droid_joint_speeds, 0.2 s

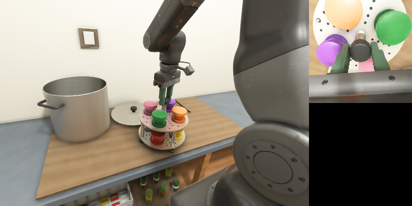R joints -6 28 104 0 47 163, 457 -25 195, 0 0 -100, -39 92 0, 34. Torso joints 515. Base. Camera 9 272 451, 78 -43 -45, -46 -89 7

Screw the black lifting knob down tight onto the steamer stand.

[0.00, 0.00, 0.00, 0.00, 0.00, 0.12, 0.81, 0.000, 0.000, 0.000, 0.00]
